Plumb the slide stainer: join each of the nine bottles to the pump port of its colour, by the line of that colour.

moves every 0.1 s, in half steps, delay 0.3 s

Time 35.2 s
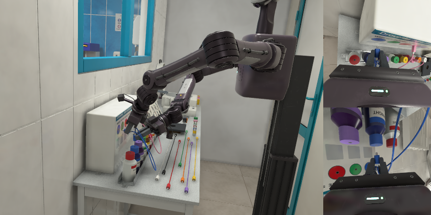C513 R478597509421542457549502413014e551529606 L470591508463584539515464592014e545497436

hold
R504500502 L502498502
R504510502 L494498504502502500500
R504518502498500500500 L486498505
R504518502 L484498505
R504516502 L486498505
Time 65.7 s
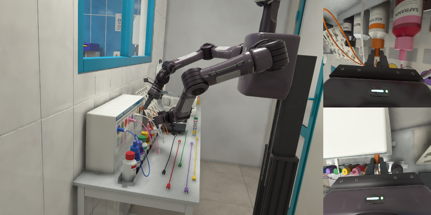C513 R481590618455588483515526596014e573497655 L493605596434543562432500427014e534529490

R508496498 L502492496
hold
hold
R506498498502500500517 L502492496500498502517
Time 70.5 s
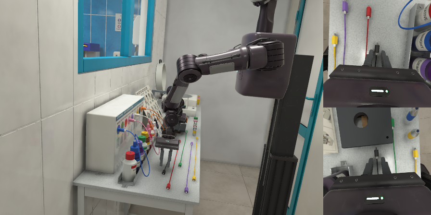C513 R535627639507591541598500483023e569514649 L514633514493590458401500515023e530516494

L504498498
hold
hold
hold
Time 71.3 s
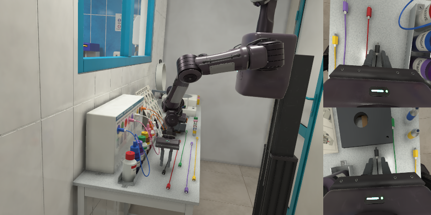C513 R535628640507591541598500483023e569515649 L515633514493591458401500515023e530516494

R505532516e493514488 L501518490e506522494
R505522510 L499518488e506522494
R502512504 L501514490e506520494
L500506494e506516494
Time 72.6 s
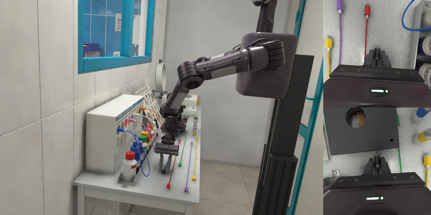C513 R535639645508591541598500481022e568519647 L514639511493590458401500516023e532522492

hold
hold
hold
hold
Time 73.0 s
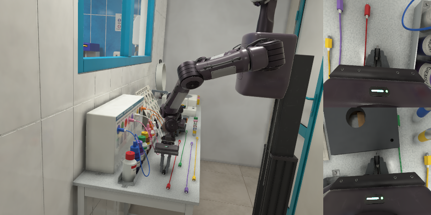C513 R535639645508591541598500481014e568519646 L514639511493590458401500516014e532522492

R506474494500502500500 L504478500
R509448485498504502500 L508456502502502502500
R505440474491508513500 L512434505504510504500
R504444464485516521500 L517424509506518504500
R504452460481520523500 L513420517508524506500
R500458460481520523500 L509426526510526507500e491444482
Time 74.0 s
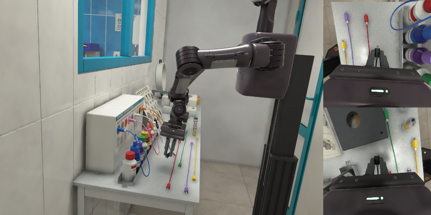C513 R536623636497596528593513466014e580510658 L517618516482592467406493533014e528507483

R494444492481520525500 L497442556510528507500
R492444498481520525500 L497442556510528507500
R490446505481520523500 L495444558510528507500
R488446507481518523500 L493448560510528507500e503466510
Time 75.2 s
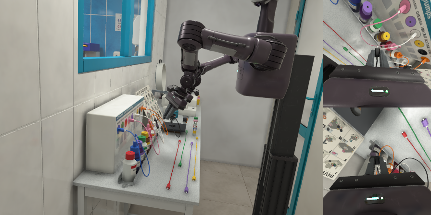C513 R528589635450587498554529421014e624500671 L512584556458590510447467578014e528485486

R449488487481520525500 L476496573512528507500
R449496485481518525500 L474496572512530507500e499510520
R451500485481518525500 L476498573510530507500e501510524
R453508485481520523500 L476498571510528507500e502512528
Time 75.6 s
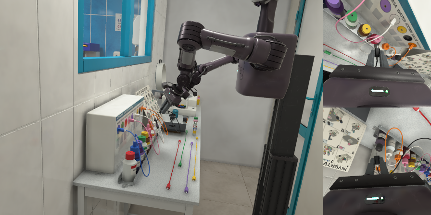C513 R517582634433574495534524409014e625500670 L506581575456585528470457585014e528487490

R455518486481520523500 L470504570512528507500e502518528
R459526490481520525500e438522495 L462510564512528507500
R467538492481520525500e431532490 L455524549510528507500
R474542495483518525500 L450534533510526507500
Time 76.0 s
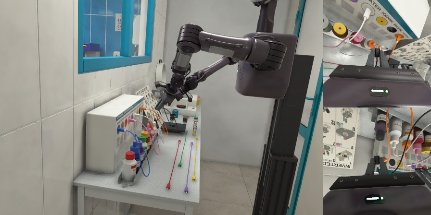C513 R507583632422562495519516403014e619502671 L500581590459581542489450586014e528488494

R484548497487514519500 L455534517508518506500
R490544499491510513500 L466528506504508502500
R498524498 L484516501502504502500
R502506498
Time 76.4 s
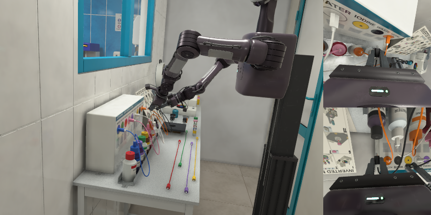C513 R499591630412547500502504400014e606509669 L490586602465575556509443582014e529494499

hold
hold
hold
hold
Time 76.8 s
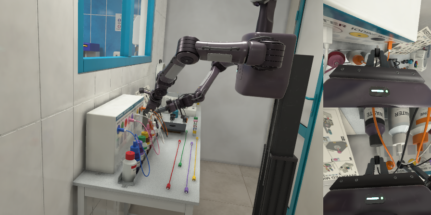C513 R498598631409542502498500400014e601515666 L485590604466573559514442580014e529499501

hold
L502498496
hold
hold
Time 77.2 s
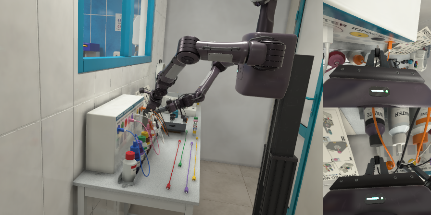C513 R498598631409542502498500400014e601515666 L485590603466573559514442580014e529499501

hold
hold
hold
R502508496 L494498498
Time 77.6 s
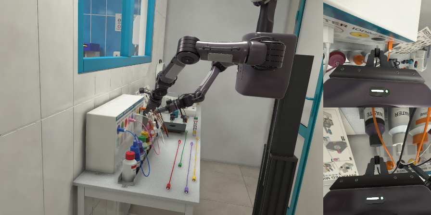C513 R498598631409542502498500400014e601515666 L485590603466573559514442580014e529499500

R504520494 L486498501
R504520496 L484498501
R502516498 L486498501
R502512498 L488498501
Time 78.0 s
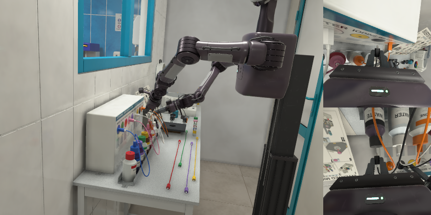C513 R498599630409542502498500400014e600515666 L484590603466573559514442580014e529499501

R502512498500500498500 L490498499
R506520500500500494500 L492500496
R508532502502500492500 L492500498
R512542501501500490500 L490502499
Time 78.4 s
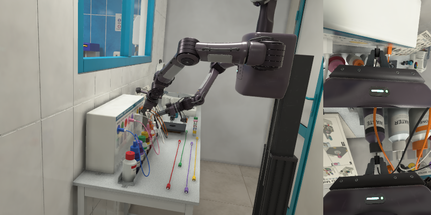C513 R498603630409542502498500400014e598518665 L481591604467573559514442580014e529500502

R514552503501498486500e488506495 L488502501
R514554503501498484500e486504495
R514550503
hold
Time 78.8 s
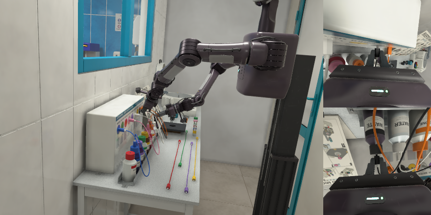C513 R498604630409541502497499400014e597519664 L481591604467573559514442580014e530501503

R514544501 L488502499
R508532502501500490500 L476500497500496502500
R500518500502500494500 L460498496500494504500
R496512500502500496500 L448496493500492506500
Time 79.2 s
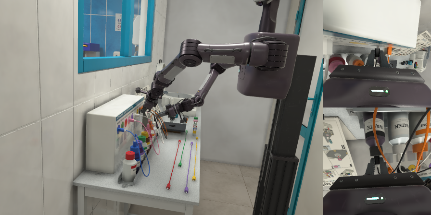C513 R498605630409542501498499400014e596519664 L480591604467573559514442580014e530502504

R492506498502500498500 L437494491500490508500
R490506501 L441494491501490510500
L439494491
R492504500500500498500
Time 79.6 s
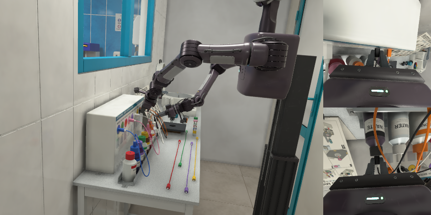C513 R498605630409542502498499400014e596519664 L479591605467574559514441580014e530503504

L443494491
R496502498 L461494492500492508500
R500500498500500500500 L482496495500496506500
R504496498500500502500 L496496496500498504500
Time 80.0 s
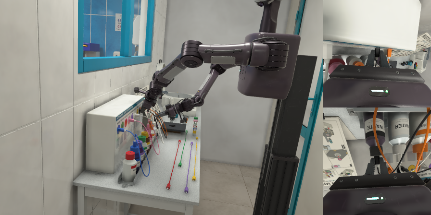C513 R497605630409542502498500400014e596519664 L479591605467574559514442580014e530503505

R504492498 L506498496500500502500
L506498496
L506498496
R502492496
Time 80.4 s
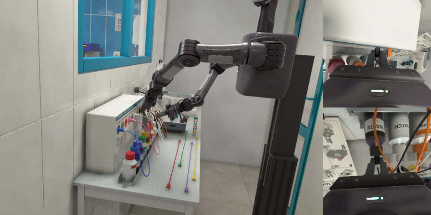C513 R497605630410543501498499400014e597519664 L479591605467574559514442580014e530502503

hold
R502492496500500504517 L506498496500500500517
hold
hold
hold
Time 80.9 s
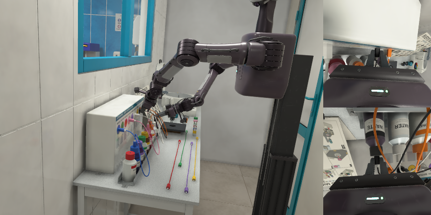C513 R497605630410543501498500400014e597518664 L479591605466574559514442580014e529501503

hold
L502496496
R508500500 L502496496e502496508
R528490498 L507484488
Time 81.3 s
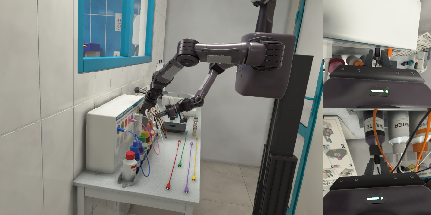C513 R497604630409541501498499400025e597519664 L479591604467574559514442580029e529501502

R552478497502500498500 L517468473500498500500
R566472496508494492500 L534456458496488496500
R568468496515486483500 L551450449494480494500
R560472495519482479500 L566462454492474494500
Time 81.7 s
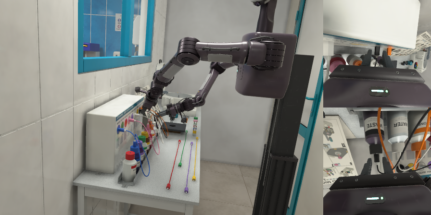C513 R500603630409541501498499400031e599518665 L480589603467574559514442580031e529499502

R550478495519480477500 L576480462490472493500e504468498
R542482498519480475500 L580494467487470491500
R542484500519478475500 L582500469487470491500
R544486498519478475500 L584502465490470493500
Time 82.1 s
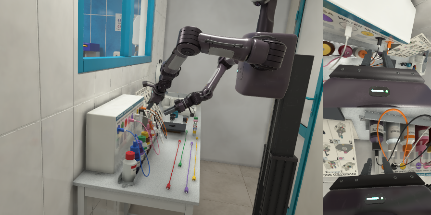C513 R514597630414551499507509401031e613509670 L490580594462577551501445584031e528490493

R546488495521480475492 L582504459490472493492
R548492493521480477500 L575510450488472493500e506502530
R548498495521480475500 L567516440488470493500e506502528
R548502495521480475500 L558518435490470493500
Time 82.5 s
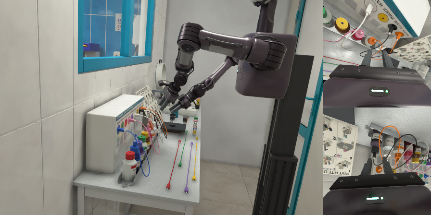C513 R524594630427568494528521406031e627501670 L510580586457584533476454585031e529487497

R546504497521480475500 L548522427489470491500
R546508495521480475500 L538528422487470491500e500506506
R546512493519480475500 L527530418488470493500e505486512
R544516494519480475500 L525530418490472493500e507474512
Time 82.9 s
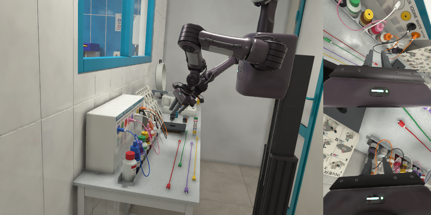C513 R533593629440580495544528414024e631500670 L522582575456588519458461582023e530487500

R544522498521480475500 L525530418490472493500e502484500
R542524496521480475500 L521528419490470493500e500500498
R540526496521480475500 L521528417487470491500e500496496
R538526496521480475500 L521528417489472491500e500498494
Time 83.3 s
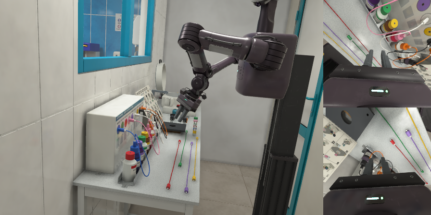C513 R544596628458591501564530429023e626500670 L529590556460592500437472572023e530485501

R536528498521480475500 L521530417490472493500
R536530498521480475500e428512496 L525532418490472493500
R534532498521480475500e421514490 L526534420490470493500
R532534498521480477500e419514485 L526540424490470493500
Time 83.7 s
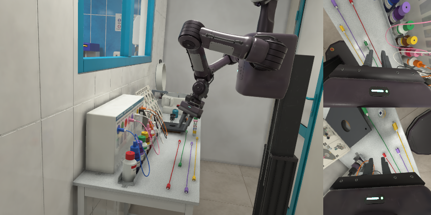C513 R552602628475596510579526445023e614503670 L534596538467593485421482558023e530485499

R532536500521480477500 L528546430490472493500
R530536500521480475500 L531554438488472493500
R528536500519480475500 L533562444490472493500
R528538500519480475500 L533568454490474493500
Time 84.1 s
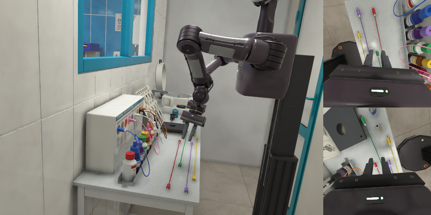C513 R559609628489597521589519459023e602505668 L538603523476593472410489542023e528490495

R528542500519482477500 L532568464492478492500
R528546502515488485500 L529558474496486496500
R528546502508494492500 L521542483
R518530501 L514522493500498500500
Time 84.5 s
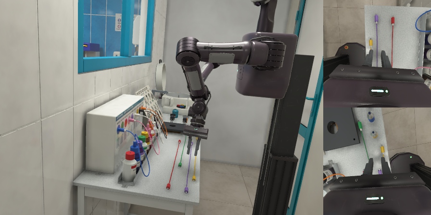C513 R564618629503594534597506476023e586511661 L545617511489591461403498523023e528502493

R508508500500498500500
hold
R500498498
R500502500 L500502496
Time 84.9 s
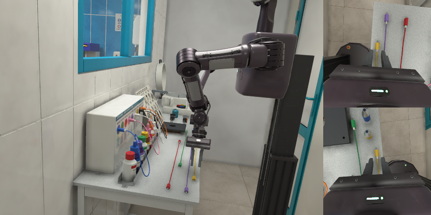C513 R569627630508591541598500482023e580518656 L549627507493591458401500516023e529511493

R500514506 L497516488
R503530514 L497532482
R505538518 L497540478e503536480
R505540518500498500500 L497540478e504542470
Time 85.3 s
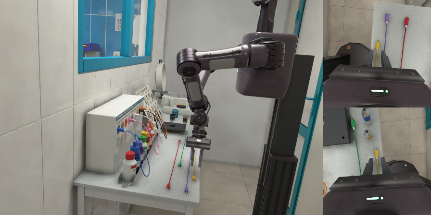C513 R569628630507591541598500483023e580518656 L549627507493591458401500516023e529512493

R503532514 L499532482e506536472
R503522510 L499524486e507526480
R504514504 L501516490e505520486
R502506502 L502506496e503512488
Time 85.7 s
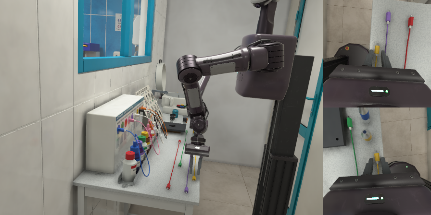C513 R570636634507591541599500483023e582522657 L548636503493590458401500516023e530520488

L500500498e502506492
hold
hold
R502500498500500500477 L502500500500500500477
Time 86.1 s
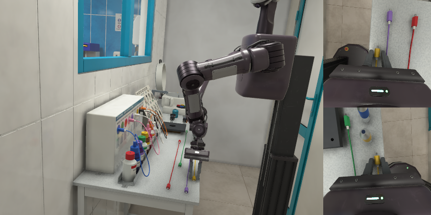C513 R570639635507591541599500484023e582522657 L548639502493591458401500516023e531523485

hold
hold
hold
hold
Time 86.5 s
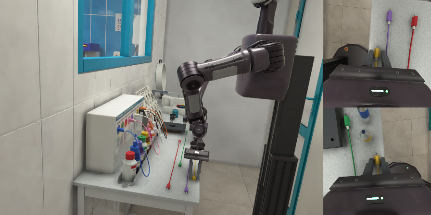C513 R570639635507591541599500484023e582522657 L548639502493590458401500516019e531523485

hold
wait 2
R504478496 L502474502
R499454490500498500500 L500448506504498502500
R481440481498488504500 L483436511514494505500
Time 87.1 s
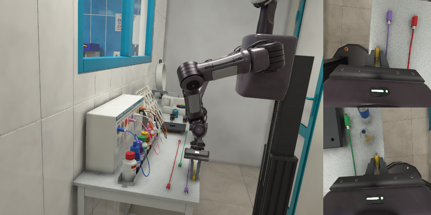C513 R570639635507591541599500484014e582522657 L548639502493590458401500516014e531523485

R464438472496478506500 L465436514525488509500
R450440465496472508500 L455440517529484510500
R446446465496470508500e488472501 L451444519529484510500
R444448469494470508500e494468504 L453446525531484512500
